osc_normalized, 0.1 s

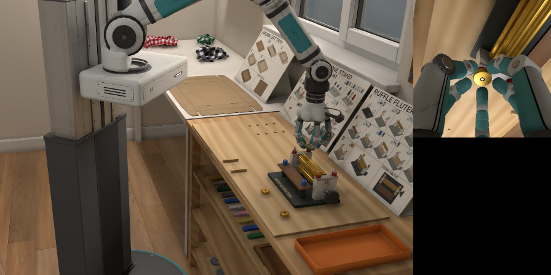R 586 260 127, 0 0 -100, -98 -19 0, 30, tips 0 -23 146, 22 -7 146, 14 19 146, -14 19 147, -22 -7 146. Base. Camera 838 -1255 792, -35 85 -40, 92 39 3

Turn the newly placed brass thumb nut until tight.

[0.000, 0.000, 0.000, 0.000, 0.000, 0.000, 0.74, 0.000, 0.000, 0.000, 0.000, 0.000, 0.000, 0.000, 0.000, 0.000, 0.000, 0.000, 0.000, 0.000, 0.000, 0.000, 0.000, 0.000, 0.000]
